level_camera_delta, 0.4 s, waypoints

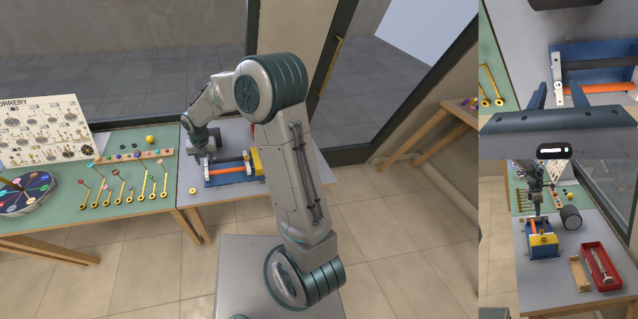R -146 599 463, 0 100 0, 99 0 17, 43. Base. Camera 695, 0 79 62, 100 0 0

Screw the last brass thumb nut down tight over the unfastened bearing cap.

R475485456500444500500 B500500500
